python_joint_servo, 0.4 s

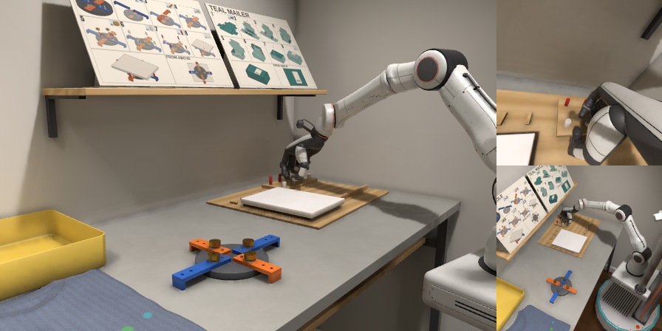R joints 5 36 78 10 33 -12, 835 6 39, 4 26 -97, 98 -18 -1, 12, tips 25 43 154, 25 90 157, 9 62 106, -14 57 94, -30 55 85. Torso joints 368. Base. Camera -278 972 358, 81 -56 -18, -57 -82 0
arm.servo_j([0.089, 0.632, 1.362, 0.179, 0.579, -0.206])
arm.gripper.move(0.012)
arm.move_thumb(0.025, 0.043, 0.154)
arm.move_index(0.025, 0.090, 0.157)
arm.move_middle(0.009, 0.062, 0.106)
arm.move_ring(-0.014, 0.057, 0.094)
arm.move_little(-0.030, 0.055, 0.085)
torso.move(0.368)
base.move(0.000, 0.000, 0.000)

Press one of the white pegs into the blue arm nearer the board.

arm.servo_j([0.055, 0.646, 1.363, 0.162, 0.555, -0.162])
arm.move_thumb(0.024, 0.042, 0.154)
